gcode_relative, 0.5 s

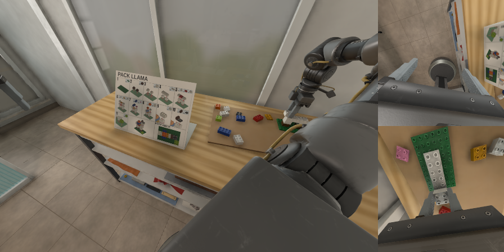R 189 -786 95, 0 0 -100, -54 84 0, 31. L 608 169 302, 0 0 -100, 0 -100 0, 110. Base. Head -39 43. Camera 114 -53 489, 57 -46 -68, -63 -78 0

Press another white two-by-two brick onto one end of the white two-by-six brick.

T1 G91 G1 X0.4 Y0.0 Z-8.2 A0.0 B0.0 C0.0 S0.2
